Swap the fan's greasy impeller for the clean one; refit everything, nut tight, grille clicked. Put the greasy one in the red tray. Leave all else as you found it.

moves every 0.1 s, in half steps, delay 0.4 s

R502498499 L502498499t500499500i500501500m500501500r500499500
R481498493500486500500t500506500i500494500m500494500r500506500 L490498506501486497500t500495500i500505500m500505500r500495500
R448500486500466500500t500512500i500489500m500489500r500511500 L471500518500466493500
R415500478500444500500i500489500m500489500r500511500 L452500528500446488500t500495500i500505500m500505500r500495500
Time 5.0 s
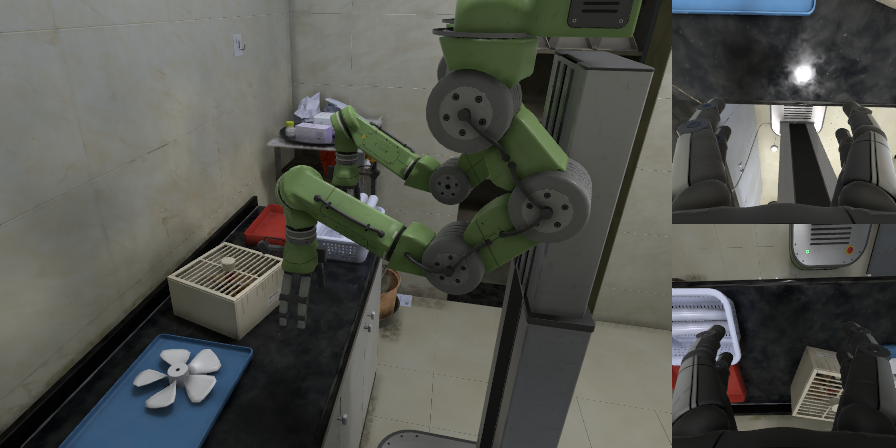C526 R510634546500600500477500403126t518426647i518574647m482574647r482426647e573597511 L485641449500600500523500597126t518574647i518426647m482426647r482574647e552594414

R393500473500430500500t500509499i500489499m500489499r500511499 L438498537502432485500t500497500i500504500m500504500r500496500
R382494471500422500500t500506500i500489500m500489500r500511500 L434490537505424485500t500497500i500505500m500505500r500495500
R380484467499418503500t500505500i500489500m500489500r500511500 L434480537508420486500t500497500
R385466469499418503500t500506500i500488500m500488500r500512500 L442468535510418489500i500499500m500499500r500501500
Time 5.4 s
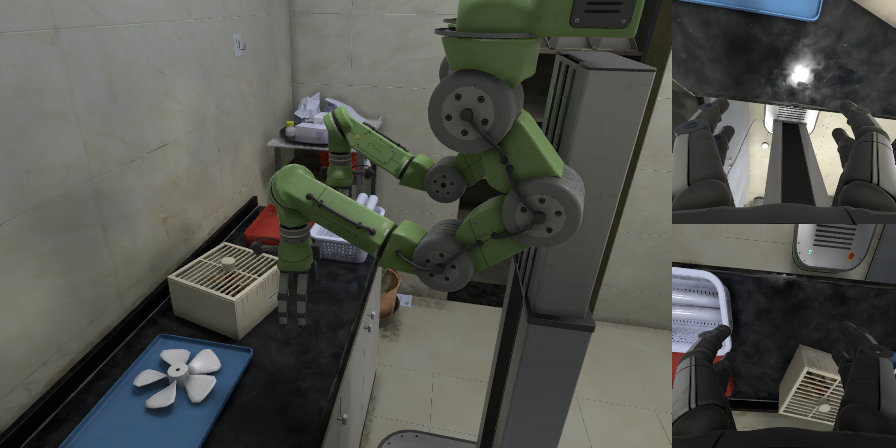C526 R500634544500600500499500400111t518437647i518564647m482564647r482436647e566596514 L480641452505600501502499600121t518569647i518431647m482431647r482569647e544594418

R393450469499418503500t500507500i500489500m500489500r500511500 L447458532514418491500t500492502i500514502m500514502r500486502e446492513
R398436470499418503500t500508500i500489500m500489500r500511500 L450452529516418492500t500499500i500500499m500500499r500499500
R401428471499418503500t500508500i500488500m500488500r500512500 L449446528517418494500t500495501i500510501m500510501r500490501
R402426472499420503500t500508500i500488500m500488500r500512500 L452444528517418494500t500503499i500494499m500494499r500506499
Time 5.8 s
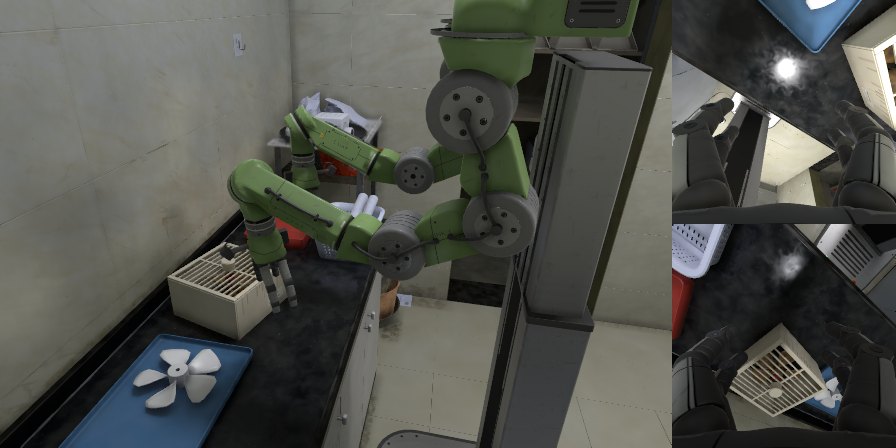C526 R475631538501600500553499415091t518444647i518551647m482551647r482449647e546590518 L466637461513599510447498585113t518565647i518436647m482436647r482564647e528593424

R400424473499420503500t500509500i500488500m500488500r500512500e412404499 L452442528517418494500r500505499
R401426475499420503500t500509500i500488500m500488500r500512500 L454444529516420492500i500494499m500494499
R404428476499422503500t500510500i500489500m500489500r500511500 L456446528516424492500
R417436477499430503500t500512500i500494500m500494500r500506500 L463454524516432495500
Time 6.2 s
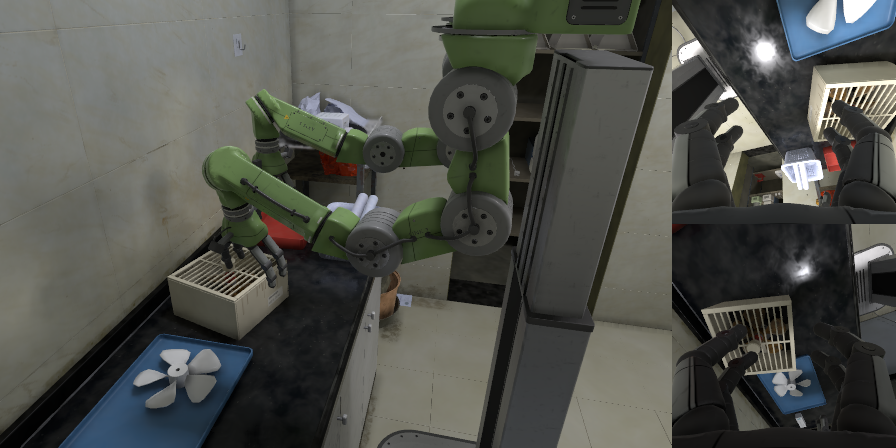C526 R454618532501600500591499458068t518454647i518537647m482537647r482463647e527575518 L456627467507596528409495541102t518561648i518442648m482442648r482558648e520593425

R433446481499442503500t500512500i500496500m500496500r500504500e434444497 L471462518514444496500e490508504
R458464486499462503500e456472497 L484474512508464497500e489500505
R485482495t500510497i500482494m500482494r500518494e478492500 L494486506e490498504
Rt500502500i500499500m500499500r500501500 Le494500502
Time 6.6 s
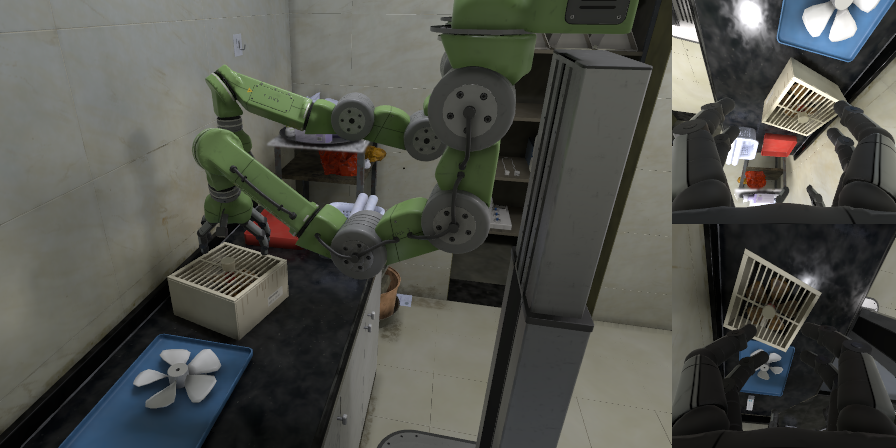C526 R434604527501600500599499511044t518466647i518525647m482525647r482475647e509555517 L445616474493592539401498488111t518564647i518436647m482436647r482563647e514595427

R504498502t500506499i500493498m500493498r500507498 L504498500500500500500
Rt500500501i500508502m500508502r500492502
L502500499
R503502501 L502504499
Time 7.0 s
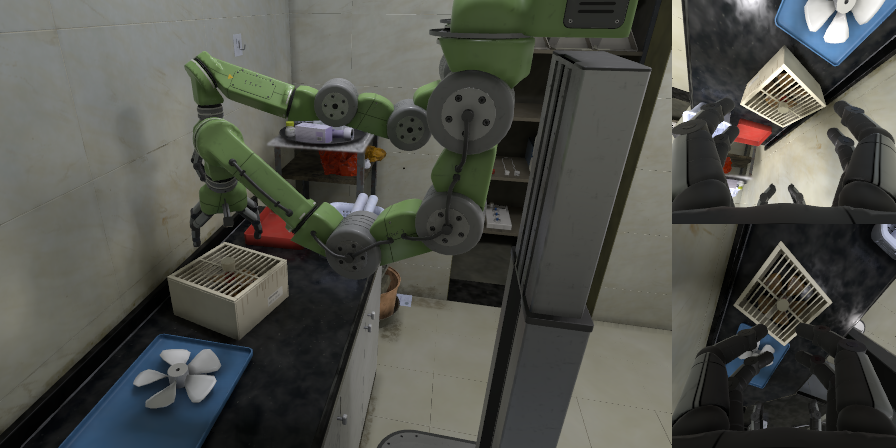C526 R428600525501600500596499528022t518477645i518515644m482515644r482485644e504551517 L443613475488591540404500472111t518564647i518436647m482436647r482563647e513595428

R503510501i500503501m500503501r500497501e497512502 L502512499e496514500
R504524500e496526500 L503524501e496528500
R504536500e496538500 L503536501e494540502
R502546499e496546500 L503544501e496546500
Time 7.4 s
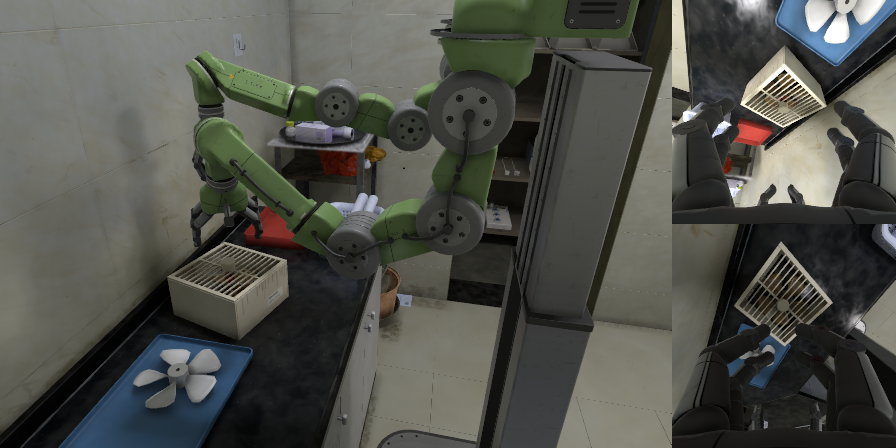C526 R428600525500600500596500527028t518477646i518522646m482522646r482478646e504552517 L443613475488591540404500472111t518564647i518436647m482436647r482563647e513595428

R502556499e496554500 L502556499e497552499
R502560499e498556501 L502560499e500554500
R504554500e498554501 L502556499e500552500
R504546500e498550501 L503548501e497548499
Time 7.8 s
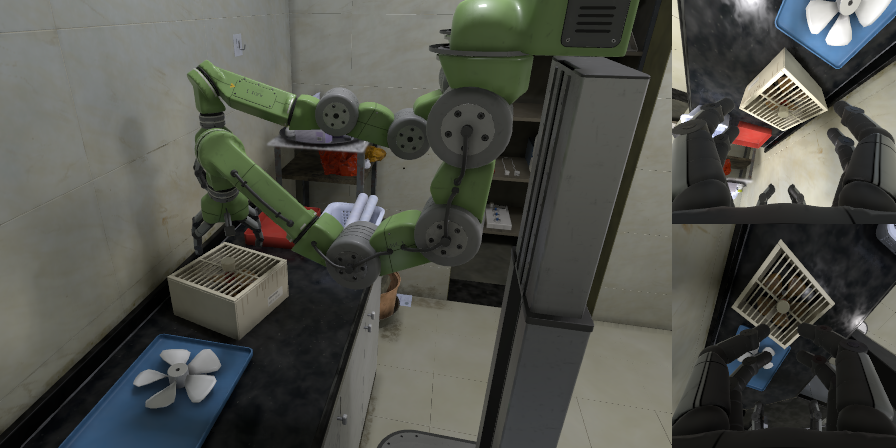C526 R428609525500600500596500527030t518477646i518523647m482523647r482477647e504559517 L443622475488591540404500472111t518564647i518436647m482436647r482563647e513603428

R504542500e497544502 L503542501e496544500
R504542500e496542500 L502540499e496544500
R503544501e496544500 L502544499e497544499
R503544501e496544500 L502544499e497544499
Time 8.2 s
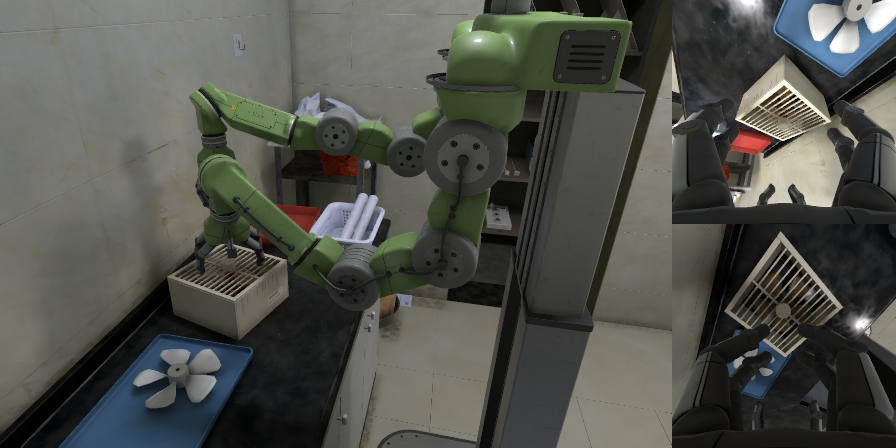C526 R428619525500600500596500527030t518477646i518523647m482523647r482477647e504571517 L443632475488591540404500472111t518564647i518436647m482436647r482563647e513614428

R502542499e496544500 L503542501e497544499
R503542498e497544499 L502542499e496544500
R504544500e498546501 L502544499e497546499
R504542500e498542501 L502542499e496544500
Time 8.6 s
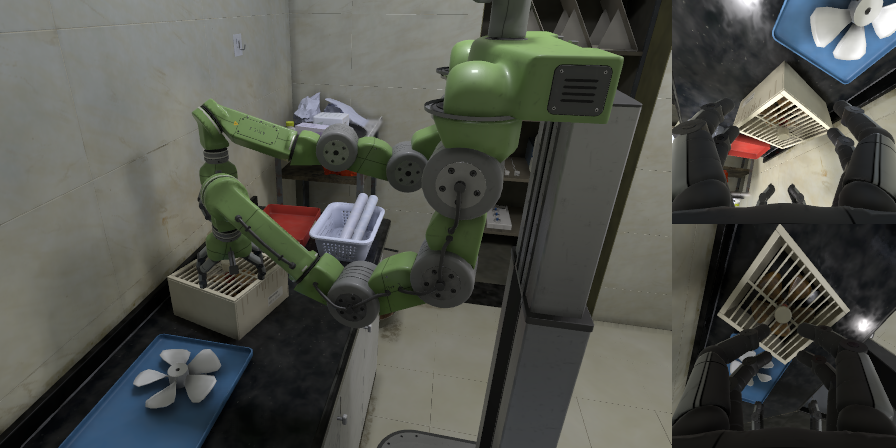C526 R428629525500600500596500527030t518477646i518523647m482523647r482477647e504580517 L443642475488591540404500472111t518564647i518436647m482436647r482563647e513623428

R503534501e496538500 L503534501e494540502
R502522499e496528500 L503522501e494530502
L503508501
R503500501
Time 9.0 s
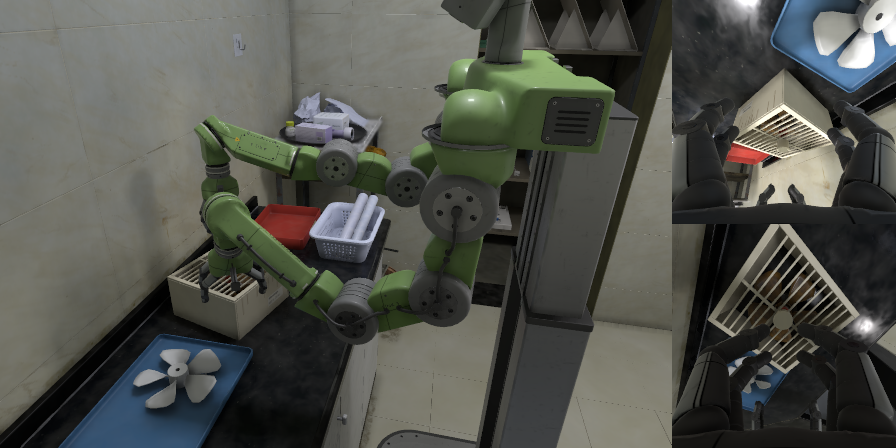C526 R429638525500600500596500527030t518477646i518523647m482523647r482477647e504589517 L443651475488591540404500472111t518564647i518436647m482436647r482563647e513633428

hold
hold
L502500499
R502502499 L500502500
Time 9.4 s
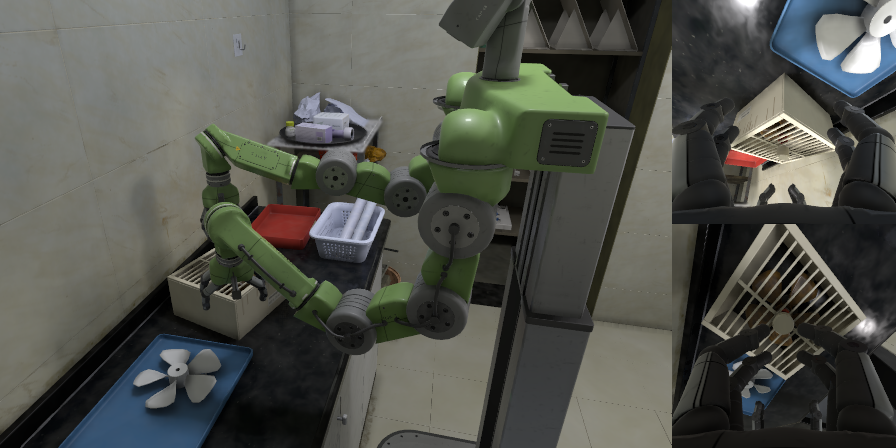C526 R428641525500600500596500527030t518477646i518523647m482523647r482477647e504593517 L443654475488591540404500472111t518564647i518436647m482436647r482563647e513637428

R502524496504498502500 L497520514
R504548495509498504500 L493540533
R504562495512498504500 L490556547
R502558496512500504500 L486562552
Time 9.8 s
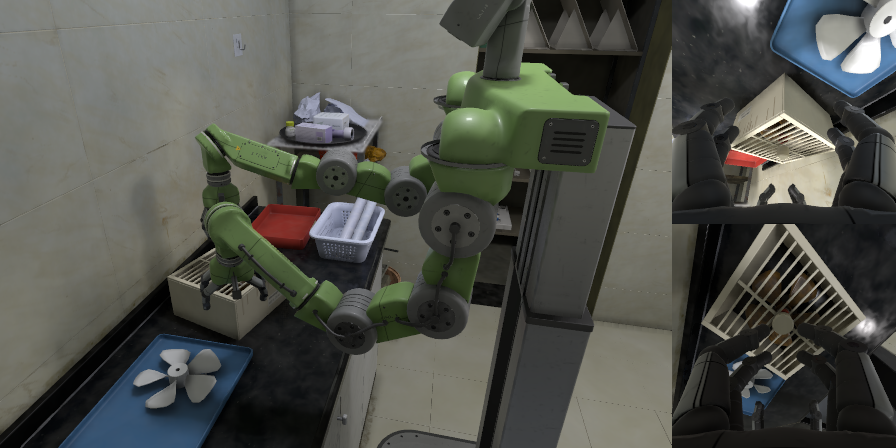C526 R428641525500600500596500527030t518477646i518523647m482523647r482477647e504593517 L443654475488591540404500472111t518564647i518436647m482436647r482563647e513637428

R502552496 L488554548
R503544498 L491536541
R503538498 L492520536
R504534500 L493512530
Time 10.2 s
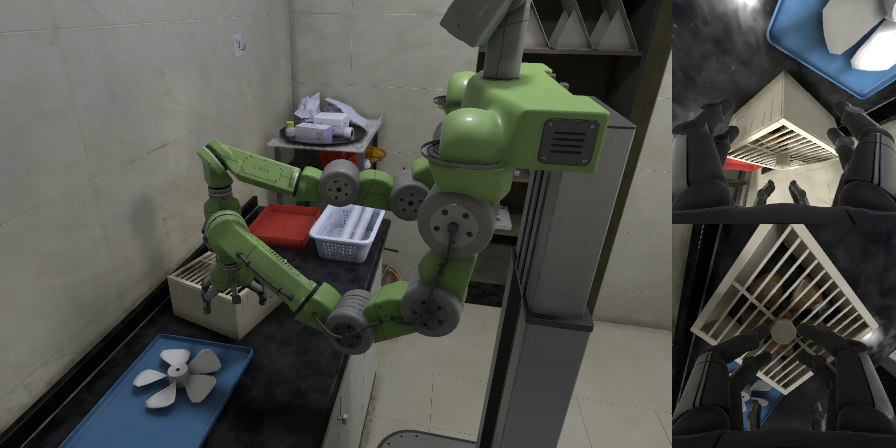C526 R428652524498600507596500528030t518477646i518523647m482523647r482477647e506602515 L440665484489591540404500473111t518564647i518436647m482436647r482563647e512639431

R504522500 L498506520
L500500507
hold
R502498499
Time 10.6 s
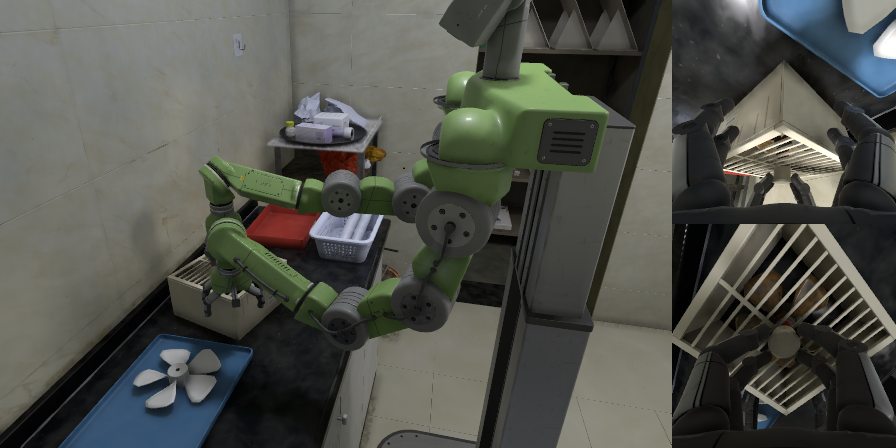C526 R428661524498600508596500528030t518477646i518523647m482523647r482477647e507607514 L438670492489591540404500472111t518564647i518436647m482436647r482563647e510639434

hold
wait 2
R504498500
L503498498
R504498500
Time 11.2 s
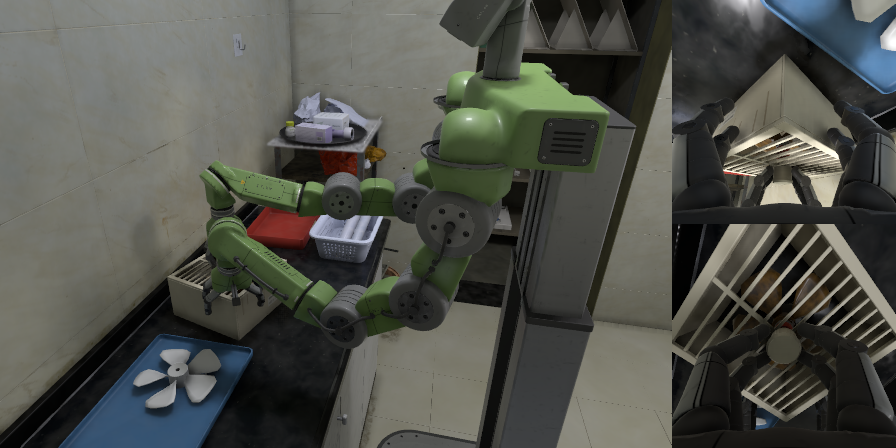C526 R428662524497600508596500528030t518477646i518523647m482523647r482477647e507608514 L438671493488591540404500472111t518564647i518436647m482436647r482563647e510639435

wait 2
R502496499500498500500t500501500i500498500m500498500r500502500
Rt500504500i500495500m500495500r500505500 L501498502
R500496500i500495500m500495500r500505500
R502498499500502500500t500504500i500495500m500495500r500505500 L501498502
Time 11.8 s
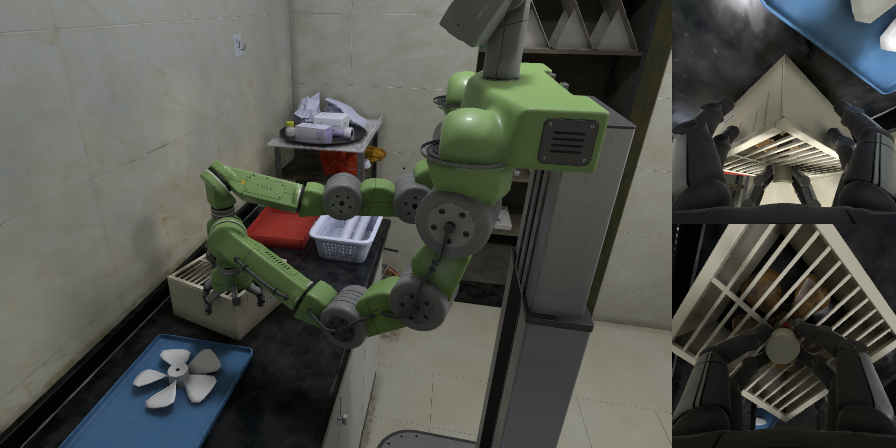C526 R429662524497600508596500528030t518477646i518523647m482523647r482477647e507608514 L438671493488591540404500472111t518564647i518436647m482436647r482563647e510639435

Rt500504501i500495500m500495500r500505500 L501500502
R503498498500500500500t500504501i500495500m500495500r500505500
Rt500504500i500495500m500495500r500505500 L501498502
R503498501t500501500i500499500m500495500r500505500
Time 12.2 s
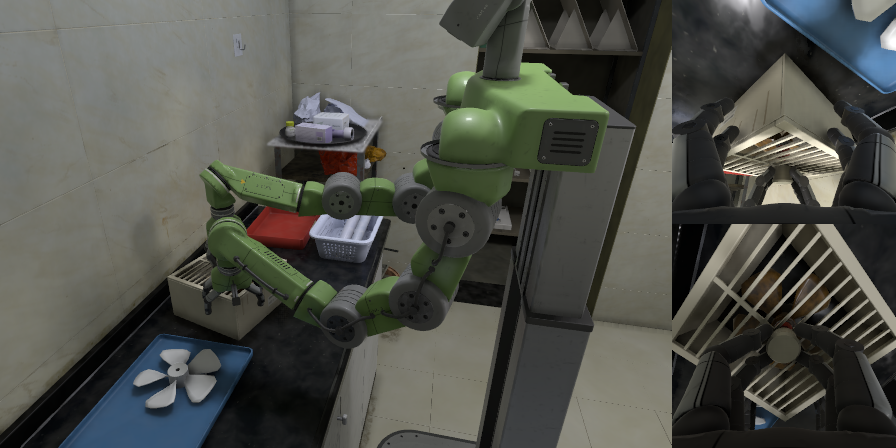C526 R428661524497600508596500528021t518481646i518518647m482518647r482482647e507607514 L438670493488591540404500472111t518564647i518436647m482436647r482563647e510639435

Rt500503499i500497499m500498499r500502499 L502498503
Rt500514494i500481492m500482492r500518492 L502498503
R504500495t500523489i500469483m500470483r500530483 L500500504
R505498492t500523489i500469483m500470483r500531483 L500500507
R505496490498500501500t499522488i500469482m500470482r500531482 L501502509
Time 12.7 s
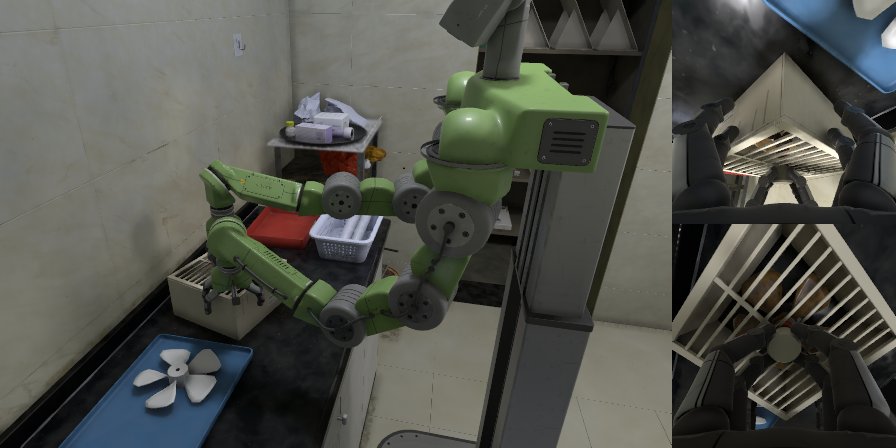C526 R428661524498600508596500528016t518484647i518516647m482514647r482486647e507607514 L437671493488591540404500472111t518564647i518436647m482436647r482564647e510639435

R508496486496500500500t499524487i500466479m500466479r500534479 L501504509r500499500
R506494484492500498500t499526484i500462475m500463475r500537475 L501506509m500503501
R506492484491500496500t499527484i500461474m500462474r500538474 L501508509r500496501
R505488485489500498500r500538473 L501508509m500507502
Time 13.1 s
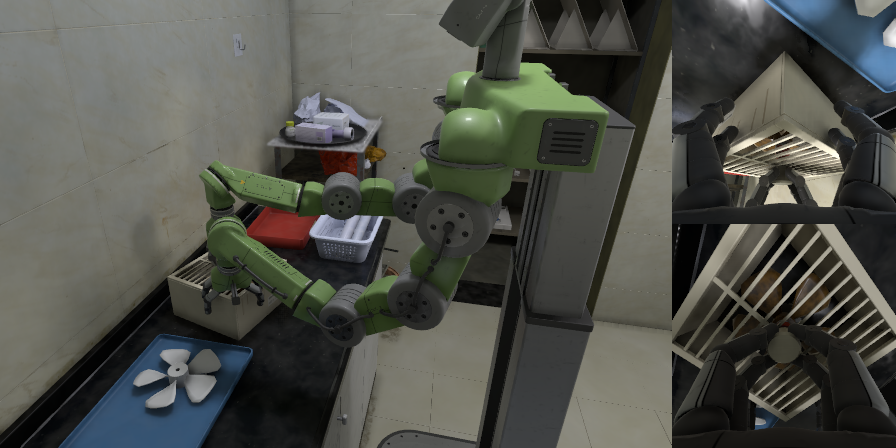C526 R428662524498600508596500528009t519488646i518512646m482511646r482488646e507608514 L437671494488591540404500472111t518564647i518436647m482434646r482565646e510639435

R503484486487500499500i500461474 L502508506m500509503r500493502
R503482486486500500500 Lm500512503r500492502
R504480488487500499500 L503506505500498500500m500513504r500490503
Lm500514504r500489503
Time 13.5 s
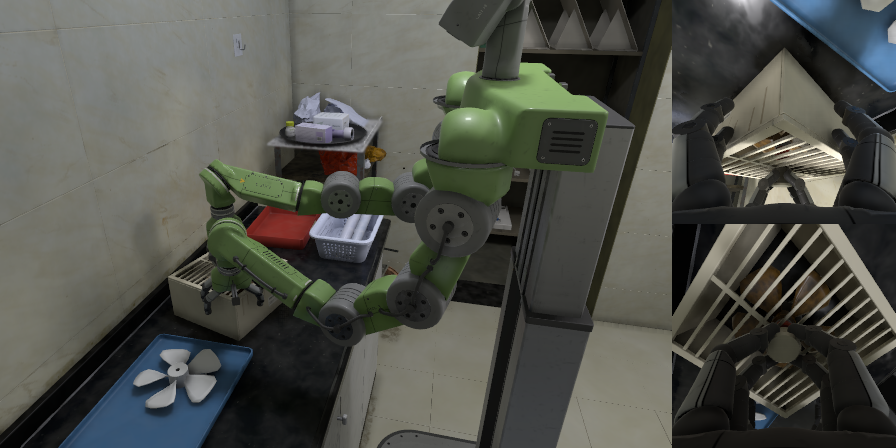C526 R429662524500600504596499528007t520489645i518512645m482510645r482489646e506606515 L437672495488591540404500472112t518564647i518436647m482429644r482569645e510639436

L502506503m500515504r500487504
R503492486493502500500 Lm500517504r500486504
Lm500518504r500485504
R503490486 L504504500t500499500i500502500m500511504r500491503
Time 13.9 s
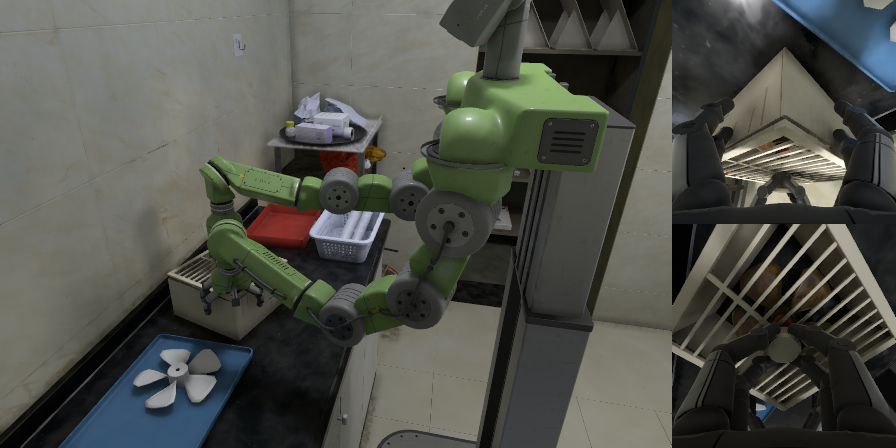C526 R429660524501600499596499529006t520490644i518512645m482510646r482489646e505605517 L437673495488590541404500472112t518564647i518436647m482430644r482570645e510639436

R502480489 L510490479t500494500i500508500m500506503r500494502
R501468494 L516474454t500490500i500512500m500505502r500495502
R502462503 L523454428i500512500m500502501r500498501
R507458507t498520490i500467481m500470480r500532480 L528444414t500494500i500512500
R528458518t498518491i500469483m500472482r500530482 L528444414t500497500i500512500
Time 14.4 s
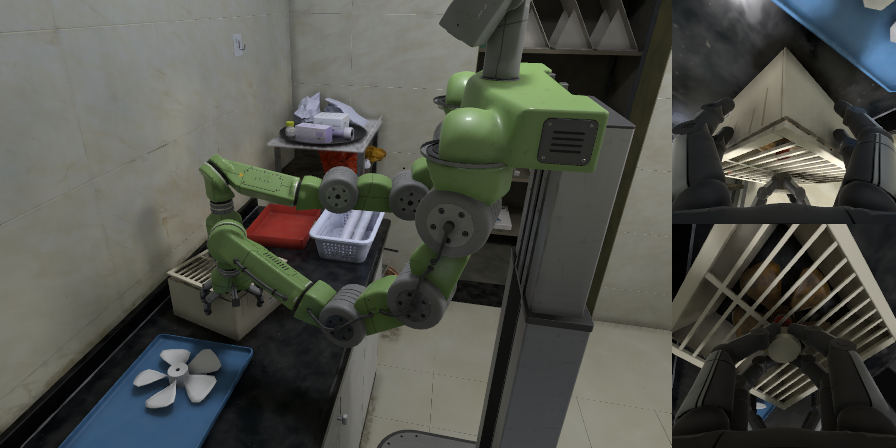C526 R429659523501600497596500529006t520490644i518512645m482510646r482489646e505604517 L437672494488590541404500472108t518562647i518438647m482433646r482568646e510639435

R555462534t498521488i500466479m500468478r500534478 L523450424499502498500t500496500i500512500m500499500
R583476552503500501500t498524486i500462475m500465475r500537475 L514460448496516498500t500495500i500512500
R602490563t498526485i500461474m500463473r500538473 L506466472492532498500t500495500i500512500
R611498570 L499472484488542500500t500495500i500512500m500499500
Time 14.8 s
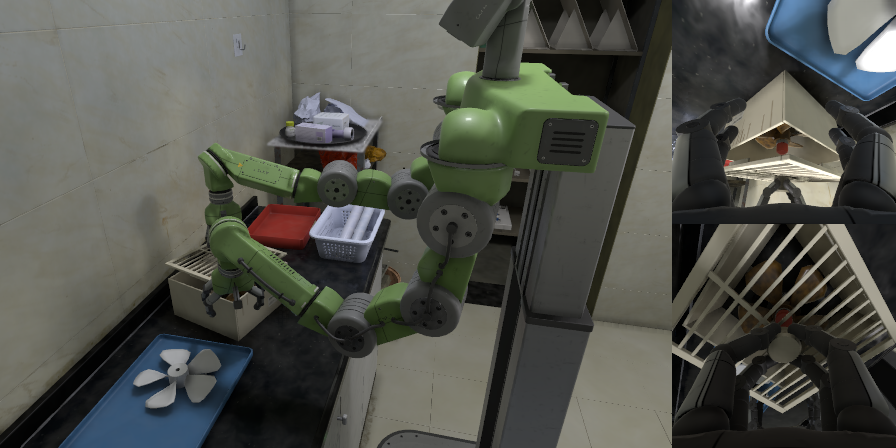C526 R431651524501600496596500528007t520489645i518512645m482510646r482489646e506600518 L442662478487590541404500472083t518553647i518453647m482435647r482566647e515640428

R612500571502500499500 L494476483489546502500t500496500i500505500
R611500570503500498500 L488482477489552505500t500496500i500505500
R608500566503500498500 L482484471488558508500t500496500i500504500
R590498556503500498500e558528508 L478488469489560509500t500496500m500499500
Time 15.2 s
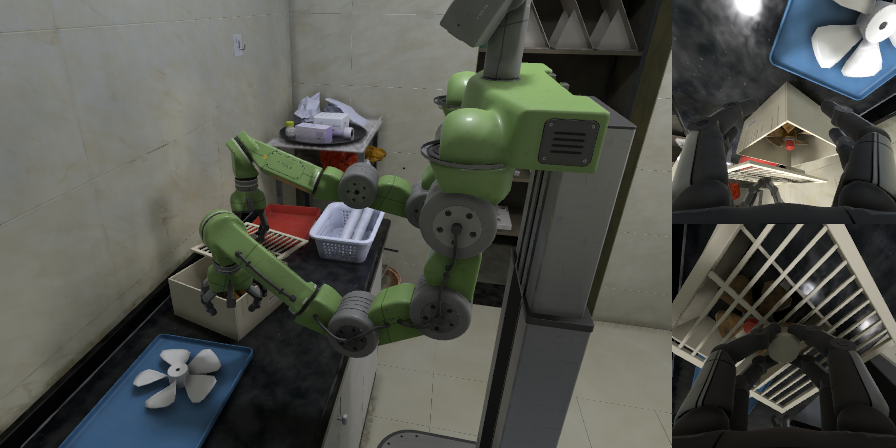C526 R449648537500600497596501528006t520490644i518512645m482510646r482489646e523605522 L444655470495592538400499490064t518547647i518467647m482434647r482566647e511634426

R569500541503500498500 L472496468489560509500t500496500i500502500
R538500523 L469500465489560512500t500497500
R515500509 L467500467489560512500t500497500
L469500465490560514500
